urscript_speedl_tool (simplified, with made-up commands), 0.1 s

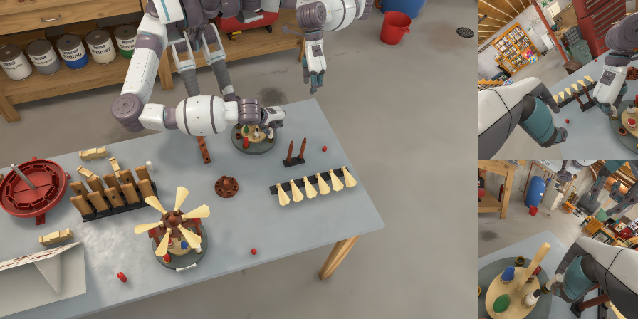R 136 1200 944, 6 100 4, 85 -7 52, 5, tips 22 39 153, 24 74 154, 9 55 79. L 273 1023 1024, 1 100 -5, -29 5 96, 22, tips 21 -28 153, 22 -87 154, 9 -54 93. Base. Camera 1299, 0 83 55, 100 0 0

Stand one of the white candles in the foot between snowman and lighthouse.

right: speedl(in_tool([-0.006, 0.006, 0.041, 0.00, 0.00, 0.00]), a=5)
right: rq_move(255)
right: set_thumb([0.010, 0.050, -0.020])
right: set_index([0.010, -0.050, -0.020])
right: set_middle([0.000, 0.000, 0.000])
left: speedl(in_tool([0.000, 0.000, 0.000, 0.00, 0.00, 0.00]), a=5)
left: rq_move(208)
left: set_thumb([0.000, 0.000, 0.000])
left: set_index([0.000, 0.000, 0.000])
left: set_middle([0.000, 0.000, 0.000])
set_base([0.000, 0.000, 0.00])
